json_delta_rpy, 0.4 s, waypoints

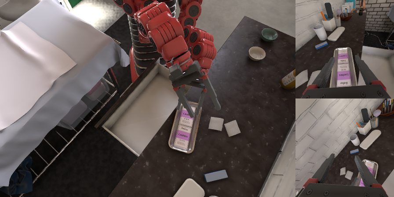R 774 50 468, 74 38 -56, -1 -82 -57, 67. L 705 53 274, 76 -34 -55, -41 -91 0, 67. Camera 918 -109 941, -39 0 -92, 12 99 -5

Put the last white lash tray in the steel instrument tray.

{"done": true}
